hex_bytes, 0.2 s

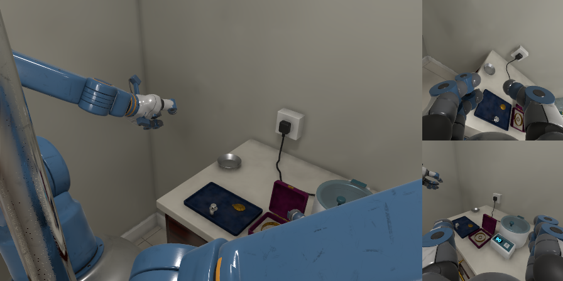R 230 453 479, -1 7 100, 100 -1 1, 115, tips 0 -72 116, 15 70 117, -15 70 117. L -126 448 875, 57 52 64, 79 -57 -24, 31, tips 0 27 115, 15 -26 117, -15 -26 117. Camera 716, 1 52 85, 100 -1 0

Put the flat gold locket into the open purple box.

7FC80280380080080000080080080080080080080080080073F89A8919417D06E9D2780081080F80080A80F80080A810
